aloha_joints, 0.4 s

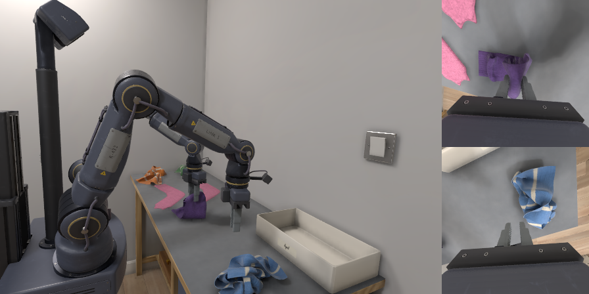R joints -3 20 -10 96 -19 63 17, 456 -295 896, 0 0 -100, -26 -96 0, 18. L joints -14 36 8 96 -28 59 55, 468 86 852, 0 0 -100, 29 -96 0, 24. Torso joints 410. Base. Camera 94 -906 1231, 44 89 -14, 90 -44 4
[-0.250, 0.624, 0.139, 1.671, -0.482, 1.033, 0.953, 0.22, -0.047, 0.351, -0.168, 1.673, -0.324, 1.105, 0.299, 0.16, 0.410, 0.000, 0.000, 0.000]

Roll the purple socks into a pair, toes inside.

[-0.322, 0.688, 0.117, 1.597, -0.512, 1.128, 1.007, 0.22, -0.046, 0.350, -0.168, 1.673, -0.323, 1.105, 0.299, 0.16, 0.410, 0.000, 0.000, 0.000]
